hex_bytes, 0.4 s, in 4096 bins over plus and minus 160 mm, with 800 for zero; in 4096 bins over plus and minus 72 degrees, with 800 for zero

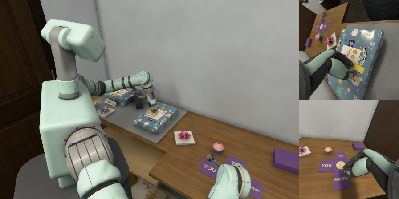R 237 590 477, -23 83 51, 92 0 40, 0, tips 10 33 104, 18 39 104, 3 41 105. L -21 669 1043, -6 93 36, -51 -34 79, 14, tips 13 -26 104, 18 -53 105, 3 -53 105. Base. Camera 750, -3 50 86, 100 5 0

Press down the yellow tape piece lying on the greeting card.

7FA7FA7FB800800800FEF8008008008008008008008008008187A1899800800800D34800800800800800800800800800800800800
